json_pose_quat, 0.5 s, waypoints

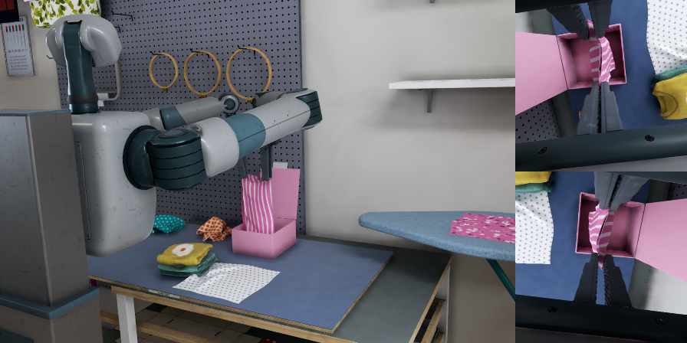R 768 -59 297, 14 10 -98, 99 -1 14, 10. L 767 33 297, 14 -11 -98, -99 -1 -14, 2. Base. Camera -728 -898 657, 85 50 -20, 50 -87 -4
{"right": {"position": [0.768, -0.059, 0.297], "rotation": [0.016, 0.704, 0.705, 0.085], "gripper": 0.010}, "left": {"position": [0.767, 0.033, 0.297], "rotation": [0.011, -0.706, 0.703, -0.086], "gripper": 0.002}, "base": [0.000, 0.000, 0.000]}

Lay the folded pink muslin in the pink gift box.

{"right": {"position": [0.769, -0.059, 0.283], "gripper": 0.005}, "left": {"position": [0.767, 0.033, 0.283], "rotation": [0.012, -0.706, 0.703, -0.085], "gripper": 0.000}, "base": [0.000, 0.000, 0.001]}
